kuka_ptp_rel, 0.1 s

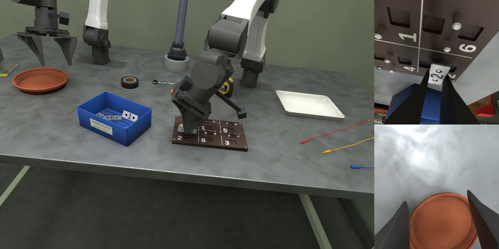R joints -15 -17 127 53 82 109, 345 -308 910, 32 6 -94, 80 -54 24, 75. L joints 20 32 84 50 62 -62, 462 103 832, 4 -51 -86, 100 8 0, 19. Camera 1008 119 1228, -82 -3 -58, -12 99 11

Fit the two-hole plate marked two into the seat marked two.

L: PTP_REL {A1 0.00, A2 0.24, A3 0.08, A4 -0.21, A5 0.07, A6 0.00}
L: GRIP(13.8)
